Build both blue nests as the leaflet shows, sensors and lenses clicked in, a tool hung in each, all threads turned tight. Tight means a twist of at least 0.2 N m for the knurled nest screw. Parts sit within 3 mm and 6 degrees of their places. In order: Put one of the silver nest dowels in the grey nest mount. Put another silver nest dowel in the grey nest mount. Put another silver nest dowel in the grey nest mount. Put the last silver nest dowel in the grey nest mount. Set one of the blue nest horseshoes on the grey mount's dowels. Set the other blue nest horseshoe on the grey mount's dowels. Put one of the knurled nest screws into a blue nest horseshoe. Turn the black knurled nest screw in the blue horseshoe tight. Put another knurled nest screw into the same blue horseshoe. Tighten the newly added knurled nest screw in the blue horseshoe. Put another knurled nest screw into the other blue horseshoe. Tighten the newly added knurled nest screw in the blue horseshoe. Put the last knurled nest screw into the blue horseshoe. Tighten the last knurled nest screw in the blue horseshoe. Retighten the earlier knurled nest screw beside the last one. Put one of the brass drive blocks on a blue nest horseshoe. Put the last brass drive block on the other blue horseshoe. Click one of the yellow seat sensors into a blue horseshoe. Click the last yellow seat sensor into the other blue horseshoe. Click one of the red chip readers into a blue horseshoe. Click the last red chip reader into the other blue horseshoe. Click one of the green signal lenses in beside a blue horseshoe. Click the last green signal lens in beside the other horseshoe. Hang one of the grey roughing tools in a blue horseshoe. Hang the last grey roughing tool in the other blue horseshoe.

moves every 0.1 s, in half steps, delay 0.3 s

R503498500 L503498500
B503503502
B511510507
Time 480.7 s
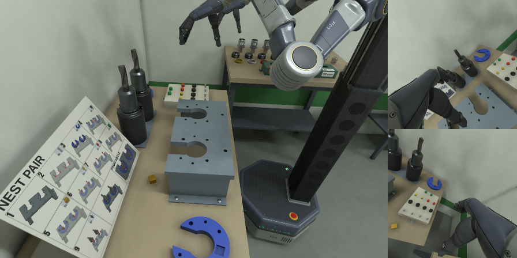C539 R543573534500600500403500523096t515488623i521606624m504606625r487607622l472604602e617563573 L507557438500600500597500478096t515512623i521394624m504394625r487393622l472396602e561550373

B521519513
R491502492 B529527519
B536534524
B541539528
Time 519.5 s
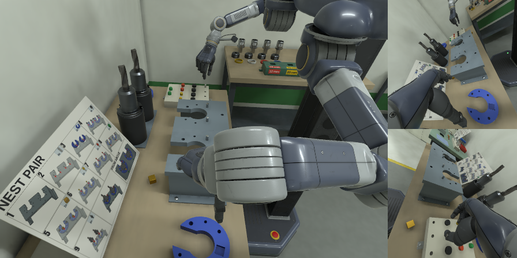C539 R520619509499600500453499412020t515523624i515571625m506543574r490540566l478539559e600547558 L509591316500600500530500405096t515512623i521394624m504394625r487393622l472396602e581568308

R505574564501492499500e484546499
R503584537501492499500e479546499
R502574516e480542498
R501550504e489526497
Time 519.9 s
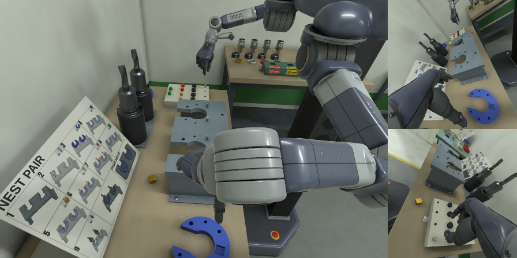C539 R521628529500600499458499409020t515523624i515571625m506543574r490540566l478539559e601556558 L509591316500600500530500405096t515512623i521394624m504394625r487393622l472396602e581568308

R501526501
R503510500501498501500
hold
hold
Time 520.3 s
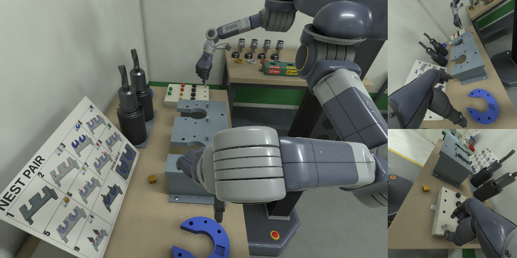C539 R521642532500600499461499408020t515523624i515571625m506543574r490540566l478539559e598563557 L509591316500600500530500405096t515512623i521394624m504394625r487393622l472396602e581568308

hold
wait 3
R501510501t500504500i500496500
R501522501
R500526500t500504500i500496500
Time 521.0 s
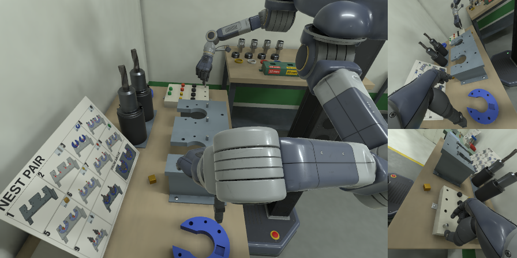C539 R521643532500600500462500408020t515523624i515571625m506543574r490540566l478539559e598563557 L509591316500600500530500405096t515512623i521394624m504394625r487393622l472396602e581568308

R500522500t500504500i500495500
R501512499t500504500
R503504500t500504500i500495500
Rt500504500i500495500
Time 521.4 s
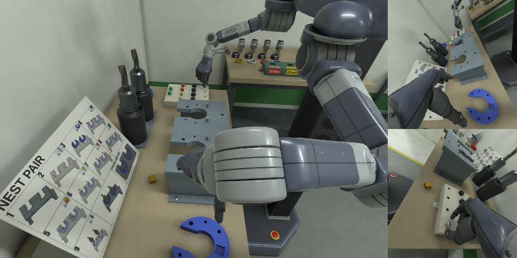C539 R521647532500600500462500408014t515527624i515568625m506543574r490540566l478539559e597566556 L509591316500600500530500405096t515512623i521394624m504394625r487393622l472396602e581568308

Rt500504500i500495500
Rt500504500i501495500
Rt500504500i501495500
Rt500504500i501495500
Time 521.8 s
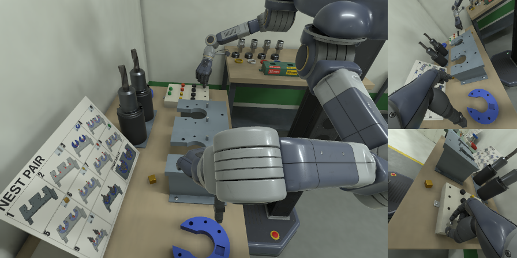C539 R521648532500600500462500408006t515532624i515562625m506543574r490540566l478539559e597567556 L509591316500600500530500405096t515512623i521394624m504394625r487393622l472396602e581568308

Rt500504500i500495500
Rt500503499i500497499
Rt501507497i501493497m500500497r500500497l501500498
hold
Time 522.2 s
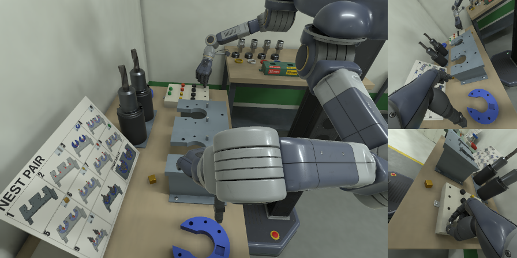C539 R521648532500600500462500408001t515535625i516558626m506543574r490540566l478539559e597567556 L509591316500600500530500405096t515512623i521394624m504394625r487393622l472396602e581568308

Rt501509498i502491498m500500497r500500497l501500497
Ri501492498m500500497r500500497
Rt500508498m500500497l500500498
R500498500m500500497r500500497l500500498
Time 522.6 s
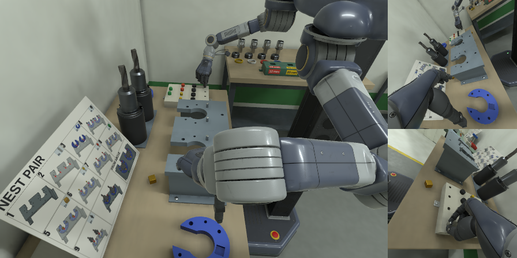C539 R521648532500600500462500408000t515536624i516556625m506543571r490540563l479539557e597567556 L509591316500600500530500405096t515512623i521394624m504394625r487393622l472396602e581568308

R500486500
R501470501t501508498m500500497r500501497l500501498
R501446499e507464507
R500422492e507448510
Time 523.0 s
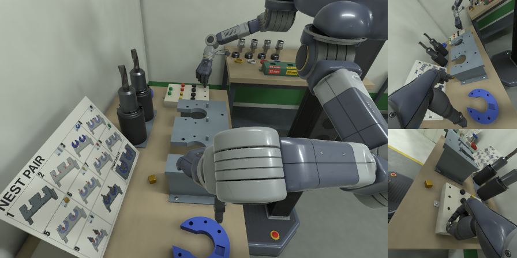C539 R521648532500600500462500408000t515536624i516556626m506543568r490540560l479540555e597566556 L509591316500600500530500405096t515512623i521394624m504394625r487393622l472396602e581568308

R498410476m500501498r500501499l500501499e506444508
R494410461
R488422441
R482438424e479462507
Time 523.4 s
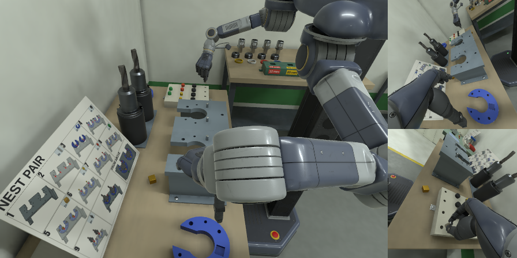C539 R520637532500600500462500408000t515536625i516556626m506544566r490541558l478541553e599559558 L509591316500600500530500405096t515512623i521394624m504394625r487393622l472396602e581568308

R479458410e462466508
R477476403e448480508
R478490401e439488505
R478498401e428486503
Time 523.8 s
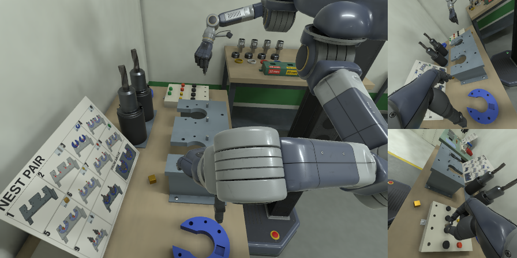C539 R517619517500600500462500408000t515536625i516556626m506545564r490542558l478541552e595548559 L509591316500600500530500405096t515512623i521394624m504394625r487393622l472396602e581568308

R477498400
R478498399
R478498399e402482483
R480498400e395474471
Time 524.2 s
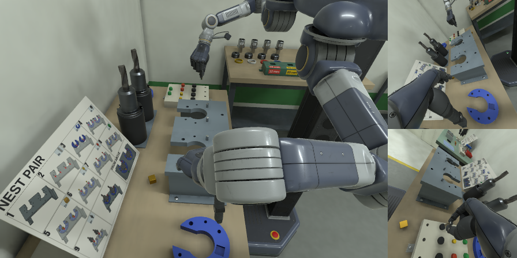C539 R512617497500600500462500408000t515536625i516556626m506545564r490542558l478541552e583545560 L509591316500600500530500405096t515512623i521394624m504394625r487393622l472396602e581568308

R483500400e393472461
R487498398e394470451
R491498397
R494500397
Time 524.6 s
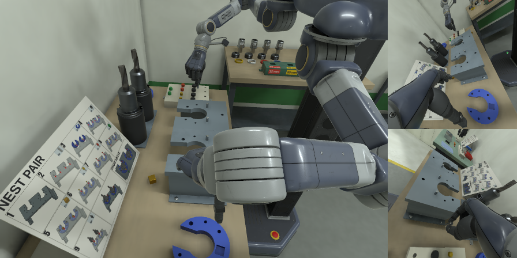C539 R507616474500600500462500407000t515536625i516556626m506545564r490542558l478541552e561540556 L509591316500600500530500405096t515512623i521394624m504394625r487393622l472396602e581568308

R498500398e411482422
R501498398e419488419
R507496398e428502414
R509498398e436512419
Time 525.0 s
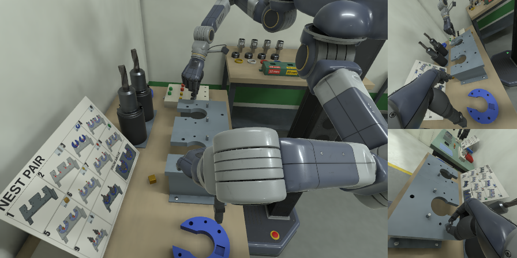C539 R504617448500600500462500407000t515536625i516556626m506545564r490542558l478541552e533533538 L509591316500600500530500405096t515512623i521394624m504394625r487393622l472396602e581568308

R514498399e445520416
R515498401e452522415
R517500399e457520406
R517498399e466518403
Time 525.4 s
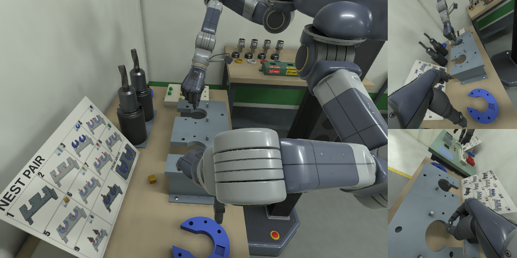C539 R506616425500600500462500407000t515536625i516556626m506545564r490542558l478541552e519535519 L509591315500600500530500405096t515512623i521394624m504394625r487393622l472396602e581568308

R517498399e474520400
R517498399e481520404
R517498399e490516398
R517500402e497516402
